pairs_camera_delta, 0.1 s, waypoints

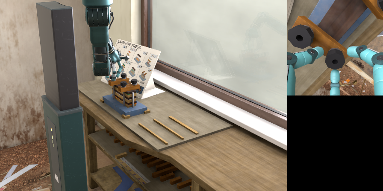R -181 -115 2257, 0 93 37, -76 25 -61, 50, tips 0 -33 152, 29 17 152, -29 17 152. Base. Camera 926, 0 -93 -37

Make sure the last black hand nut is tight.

position x=+0 y=-15 z=-7 rotation rx=-0.2 ry=-0.3 rz=-0.2 grip=+1 thumb thumb_x=+0 thumb_y=+0 thumb_z=+0 index index_x=+0 index_y=+0 index_z=-1 middle middle_x=+0 middle_y=+1 middle_z=+0 | base forward=+0 left=+0 turn_left=+0.0
